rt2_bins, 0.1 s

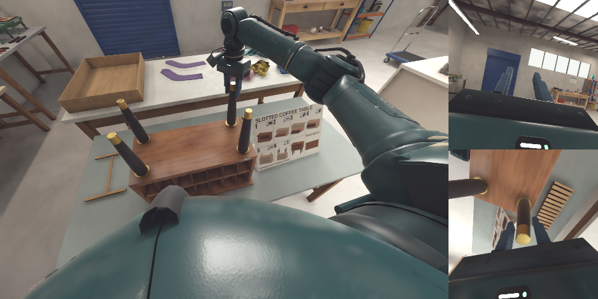R 603 -208 422, -1 -1 -100, 83 56 -2, 38. L 521 260 782, 89 -9 46, -10 -100 0, 42. Base. Head -17 52. Camera 101 -22 747, 59 -18 -79, -29 -96 0

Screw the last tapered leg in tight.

0 128 128 128 129 128 170 168 128 128 128 128 128 128 158 128 128 128 128 128
